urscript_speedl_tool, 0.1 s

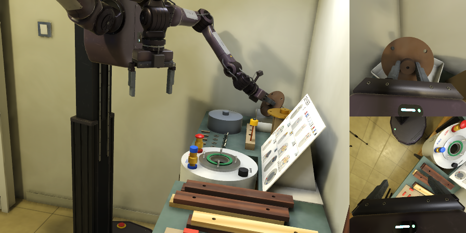R -52 271 1046, 0 100 -1, 88 1 48, 110. L 517 479 1776, 81 51 28, 31 1 -95, 40. Base. Camera 1430, 2 31 95, 100 -6 0

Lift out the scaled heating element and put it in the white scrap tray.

speedl(in_tool([0.000, 0.000, 0.000, 0.00, 0.00, 0.00]), a=5) # right
rq_move(0) # right
speedl(in_tool([-0.101, -0.001, 0.067, 0.01, 0.21, -0.02]), a=5) # left
rq_move(186) # left
set_base([0.000, 0.000, 0.00])
